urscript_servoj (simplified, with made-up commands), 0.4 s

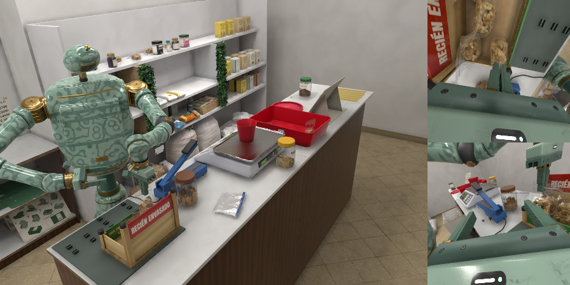R joints 69 46 -103 107 17 30 28, 388 -8 206, 10 99 -4, 99 -10 1, 100. L joints 71 15 -60 64 107 -127 25, 555 131 177, 0 -1 -100, -87 -49 1, 2. Torso joints 531. Base. Camera 1723 -3 942, -84 32 -44, 38 92 -5
right: servoj([1.2024, 0.8070, -1.8063, 1.8708, 0.2976, 0.5187, 0.4968])
right: rq_move(22)
left: servoj([1.2414, 0.2602, -1.0448, 1.1089, 1.8638, -2.2198, 0.4406])
left: rq_move(251)
set_torso([0.531])
set_base([0.000, 0.000, 0.0000])

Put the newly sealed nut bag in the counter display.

right: servoj([1.2018, 0.8067, -1.8062, 1.8694, 0.2969, 0.5198, 0.4960])
left: servoj([1.1909, 0.2541, -1.0426, 1.0955, 1.7795, -2.1479, 0.3819])
left: rq_move(255)
set_base([0.000, 0.000, -0.0001])
